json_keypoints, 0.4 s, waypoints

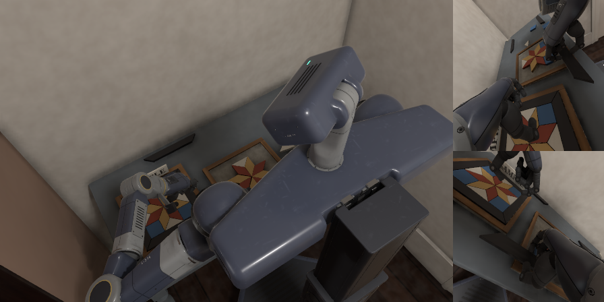R 244 89 46, 0 -1 -100, 100 0 0, 14, tips 17 27 107, 18 66 108, 6 45 63, -10 43 56, -22 42 52. L 372 224 86, 0 -1 -100, -26 97 -1, 33, tips 16 -14 108, 16 -80 110, 6 -43 74, -10 -40 66, -22 -39 59. Base. Camera -238 335 1133, 54 -25 -81, -52 -85 -8
{"right": {"points": [244.6, 90.0, 166.1, 227.4, 89.4, 46.1, 261.0, 89.2, 46.0], "thumb": [17.3, 27.1, 107.1], "index": [18.4, 66.1, 108.0], "middle": [6.1, 45.4, 63.5], "ring": [-9.9, 42.6, 56.4], "little": [-22.0, 42.0, 51.5]}, "left": {"points": [371.8, 224.8, 206.2, 364.7, 249.6, 86.1, 378.6, 198.5, 86.4], "thumb": [15.5, -13.8, 108.5], "index": [15.9, -80.0, 109.7], "middle": [6.2, -43.5, 74.2], "ring": [-9.6, -40.2, 65.7], "little": [-21.6, -39.4, 59.1]}, "base": [0.0, 0.0, 0.000]}

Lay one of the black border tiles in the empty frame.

{"right": {"points": [247.0, 26.4, 166.7, 236.8, 24.7, 46.7, 256.8, 24.6, 46.7], "thumb": [18.0, 35.3, 103.6], "index": [18.8, 58.8, 104.6], "middle": [6.1, 44.7, 64.2], "ring": [-9.9, 42.8, 56.2], "little": [-21.7, 42.1, 51.5]}, "left": {"points": [371.5, 224.9, 206.3, 364.4, 249.9, 86.2, 378.3, 198.7, 86.4], "thumb": [15.5, -13.7, 108.5], "index": [15.9, -80.2, 109.7], "middle": [6.2, -43.7, 73.7], "ring": [-9.6, -40.2, 65.8], "little": [-21.4, -39.3, 59.1]}, "base": [0.1, 0.0, 0.000]}
